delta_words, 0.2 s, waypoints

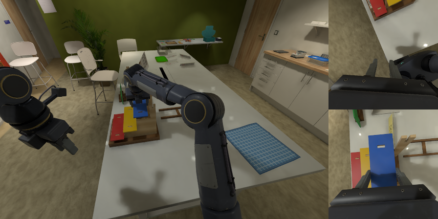R -133 422 596, -8 91 40, 98 0 20, 69. L -288 335 247, 5 99 14, 96 -1 -29, 34. Base. Head -21 38. Camera 620, 0 61 79, 100 0 0

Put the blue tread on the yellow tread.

R right 4 down 16 away 1 close 10 L right 0 B500500500
